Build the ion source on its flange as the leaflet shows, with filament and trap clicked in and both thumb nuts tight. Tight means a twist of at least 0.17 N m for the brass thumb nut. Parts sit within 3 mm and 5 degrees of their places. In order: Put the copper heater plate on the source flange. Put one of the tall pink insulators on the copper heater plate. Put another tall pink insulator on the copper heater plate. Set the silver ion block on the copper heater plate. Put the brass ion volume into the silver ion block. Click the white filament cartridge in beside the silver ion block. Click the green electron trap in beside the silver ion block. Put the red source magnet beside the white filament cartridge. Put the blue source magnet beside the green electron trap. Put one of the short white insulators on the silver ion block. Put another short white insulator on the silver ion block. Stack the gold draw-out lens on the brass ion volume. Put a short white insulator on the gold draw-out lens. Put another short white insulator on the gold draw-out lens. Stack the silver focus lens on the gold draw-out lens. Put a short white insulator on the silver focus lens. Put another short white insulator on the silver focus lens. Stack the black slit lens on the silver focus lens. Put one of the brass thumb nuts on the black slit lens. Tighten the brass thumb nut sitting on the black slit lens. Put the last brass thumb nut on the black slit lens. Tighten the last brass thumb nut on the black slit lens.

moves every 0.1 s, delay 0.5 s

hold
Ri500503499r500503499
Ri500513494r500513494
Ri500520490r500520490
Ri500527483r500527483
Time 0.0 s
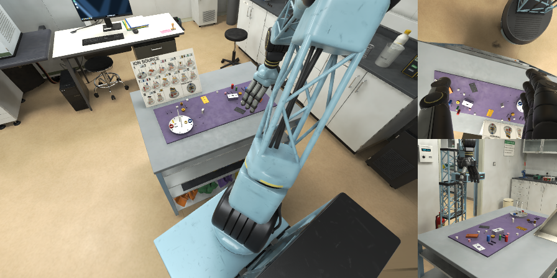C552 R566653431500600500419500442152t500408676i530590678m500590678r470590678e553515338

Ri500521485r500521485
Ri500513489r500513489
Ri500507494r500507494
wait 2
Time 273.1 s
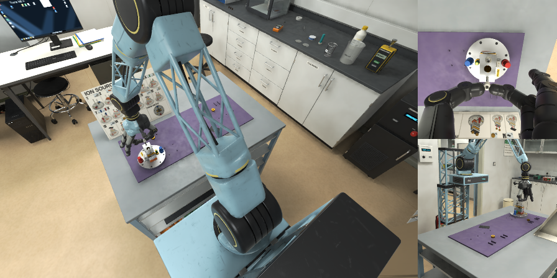C552 R419693396500600500415500448007t500483657i530595676m500513660r470605672e475532354

Ri500503498r500504497
hold
hold
R500502500
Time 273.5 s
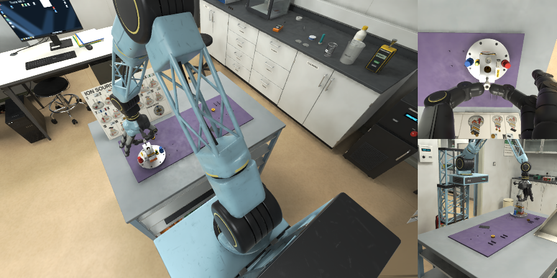C552 R419693396500600500415500448008t500482658i530603672m500513660r470609669e475532354

R499504500
R499505501
R499505502
R500504501
R500505500
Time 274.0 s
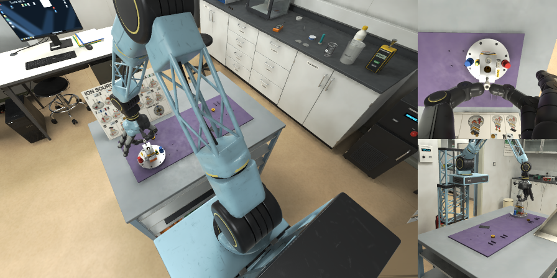C552 R418693396500600500415500447008t500482658i530607670m500513660r470613666e475532354

R500508499
R500511499
R500513500
R500512500t500501499m500497498r500501499
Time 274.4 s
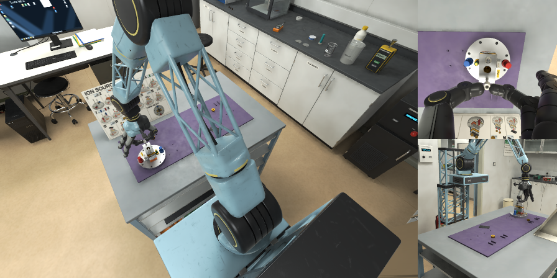C552 R418695397500600500415500447008t500482658i530607670m500513660r470613666e474533355

Rt500501500m500499500
Rt500499500m500501500r500501500
hold
Rt500499500m500501500
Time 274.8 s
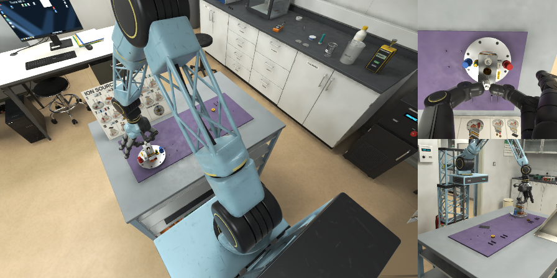C552 R418699397500600500415500447008t500482658i530607670m500513660r470613666e473536357

Rt500498500m500501500r500501499
Rt500496500m500503500
Rt500495500i500506496m500506500r500503498
Rt500497500i500511493r500508494
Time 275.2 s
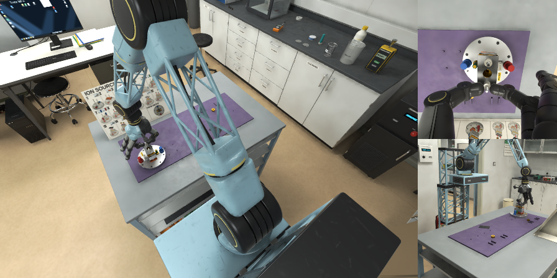C552 R418701397500600500415500447010t500481658i530607670m500515660r470612667e472537358

Ri500512492r500509493
Ri500510493r500507494
Ri500507494
Ri500504496r500502498
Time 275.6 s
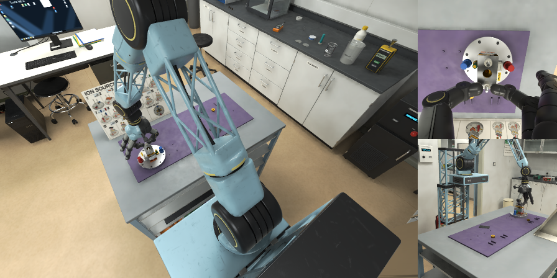C552 R418701397500600500415500447016t500478658i530608669m500518660r470614666e472537357

Ri500502498r500502498
Ri500503497r500503497
Ri500503497
Ri500505496r500504496
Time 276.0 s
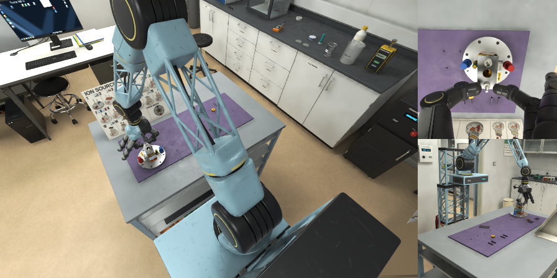C552 R418701397500600500415500447021t500477658i530623659m500521661r470622659e472537357

Ri500503497
R501494500
R501483500i500505496r500504496
R505471502i500505496r500503497
R512464506500498500500
R523469512500496500500t500497500i500503497m500503500
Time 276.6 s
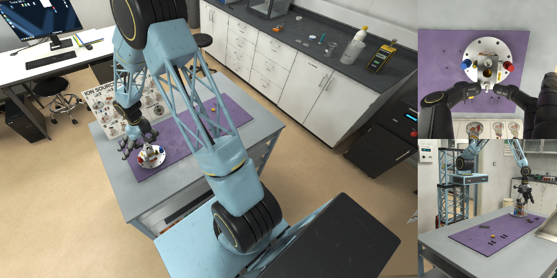C552 R418701397500600500415500447021t500476658i530620661m500521661r470622660e472537357

R536482518499494500500t500494500m500507500
R545498522499492500500t500490500m500510499
R549508525499491499500t500491500m500509500r500503497
R549513524500491499500m500506500
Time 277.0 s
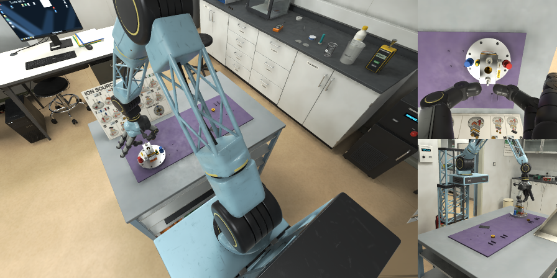C552 R420691398500600500415500447021t500476658i530623659m500521661r470621660e478531354

R549514524500491500500t500496500
R550513525500492500500t500498500r500503497
R551513526500492500500
R550513525500491500500r500503497
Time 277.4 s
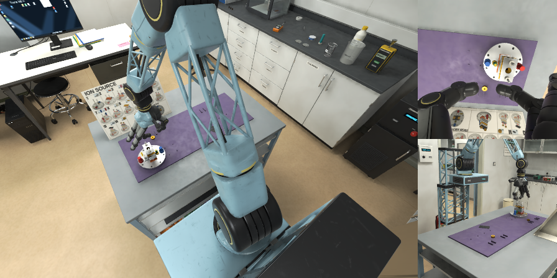C552 R437688405500600500421500438038t500468658i530624657m500530660r470621660e490528357

R550514524500491500500r500503497
R550513525501491500500r500503497
R550513525501491500500r500507494
R550513525500491500500
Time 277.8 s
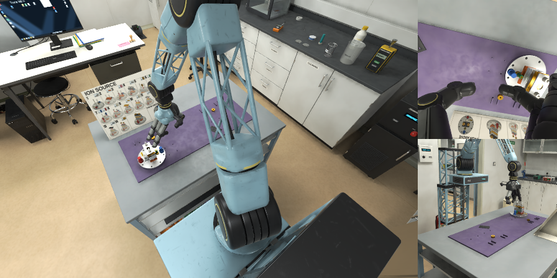C552 R457693415500600500430500429044t500465658i530624657m500533660r470619662e501530364

R550513525500491499500r500507493
R549513524500492499500r500503497
R545512523501492500500r500502498
R542512520500493500500r500503498
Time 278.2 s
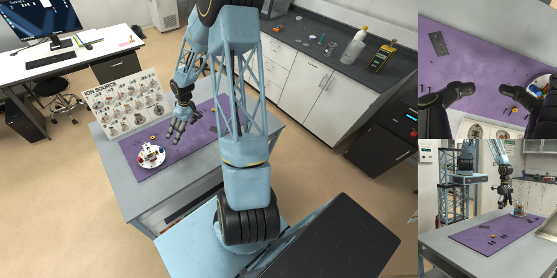C552 R477699425499600500440500420045t500465658i530624657m500533660r470618663e515534371

R538511518501494500500r500504496e522511509
R529513514500495500500r500502498
R520516510501496500500
R513519506
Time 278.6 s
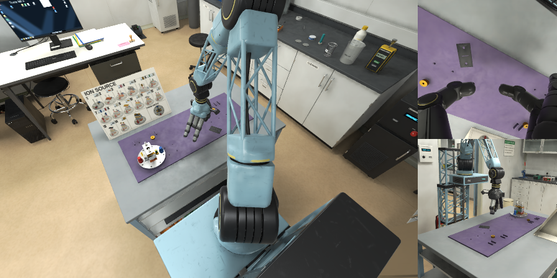C552 R497704435500600499450499413045t500465658i530624657m500533660r470622659e529540377

R506517503
R501511501
R499505500
hold
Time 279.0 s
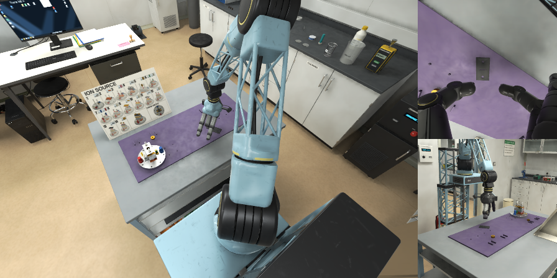C552 R509709441499600499457499410045t500465658i530624657m500533660r470625656e537545381

hold
hold
hold
R500509499
